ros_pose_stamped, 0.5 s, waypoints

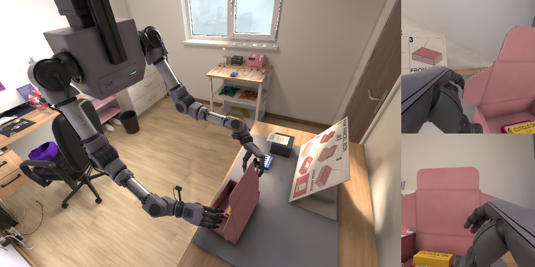R 591 -87 111, 58 61 -54, 76 -16 63, 53, tips 17 13 124, 24 81 125, 5 81 125, -14 81 122, -35 82 110. L 641 152 149, 17 -66 -73, -98 -6 -17, 36, tips 15 -12 124, 24 -83 125, 5 -44 74, -11 -40 66, -27 -38 59. Base. Camera 826 -418 865, -49 60 -63, 81 58 -8
right_pose: {position: {x: 0.5914, y: -0.0867, z: 0.1105}, orientation: {x: 0.592, y: 0.646, z: 0.481, w: 0.009}}
right_gripper: {position: 0.0530}
right_thumb: {thumb_x: 0.0166, thumb_y: 0.0129, thumb_z: 0.1244}
right_index: {index_x: 0.0236, index_y: 0.0808, index_z: 0.1254}
right_middle: {middle_x: 0.0050, middle_y: 0.0810, middle_z: 0.1254}
right_ring: {ring_x: -0.0138, ring_y: 0.0813, ring_z: 0.1216}
right_little: {little_x: -0.0353, little_y: 0.0818, little_z: 0.1095}
left_pose: {position: {x: 0.6406, y: 0.1516, z: 0.1487}, orientation: {x: 0.657, y: -0.659, z: 0.316, w: 0.187}}
left_gripper: {position: 0.0365}
left_thumb: {thumb_x: 0.0147, thumb_y: -0.0120, thumb_z: 0.1243}
left_index: {index_x: 0.0238, index_y: -0.0835, index_z: 0.1253}
left_middle: {middle_x: 0.0050, middle_y: -0.0436, middle_z: 0.0743}
left_ring: {ring_x: -0.0113, ring_y: -0.0401, ring_z: 0.0661}
left_little: {little_x: -0.0271, little_y: -0.0378, little_z: 0.0591}
base: {forward: 0.0000, left: 0.0000, turn_left: 0.000}

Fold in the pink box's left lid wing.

right_pose: {position: {x: 0.5849, y: -0.0871, z: 0.1019}, orientation: {x: 0.590, y: 0.650, z: 0.479, w: 0.015}}
right_gripper: {position: 0.0686}
right_thumb: {thumb_x: 0.0038, thumb_y: -0.0026, thumb_z: 0.1215}
right_index: {index_x: 0.0235, index_y: 0.0810, index_z: 0.1254}
right_ring: {ring_x: -0.0139, ring_y: 0.0814, ring_z: 0.1216}
right_little: {little_x: -0.0354, little_y: 0.0813, little_z: 0.1095}
left_pose: {position: {x: 0.6212, y: 0.0792, z: 0.1312}, orientation: {x: 0.648, y: -0.660, z: 0.365, w: 0.105}}
left_gripper: {position: 0.0343}
left_thumb: {thumb_x: 0.0146, thumb_y: -0.0121, thumb_z: 0.1243}
left_index: {index_x: 0.0228, index_y: -0.0787, index_z: 0.1253}
left_middle: {middle_x: 0.0050, middle_y: -0.0436, middle_z: 0.0738}
left_ring: {ring_x: -0.0115, ring_y: -0.0401, ring_z: 0.0654}
base: {forward: 0.0000, left: 0.0001, turn_left: 0.000}
